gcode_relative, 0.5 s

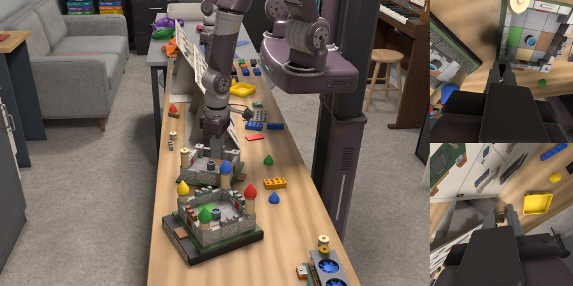R 317 -351 175, 0 0 -100, -61 -80 0, 24. L 337 350 125, 0 0 -100, -41 -91 1, 12. Base. Camera 409 1455 770, -5 -87 -48, -100 6 0

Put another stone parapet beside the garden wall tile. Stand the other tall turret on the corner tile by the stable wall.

T1 G91 G1 X0.5 Y0.0 Z-0.2 A0.0 B0.0 C0.0 S0.0
T2 G91 G1 X31.2 Y-13.4 Z-28.3 A0.2 B-0.1 C2.4 S0.5
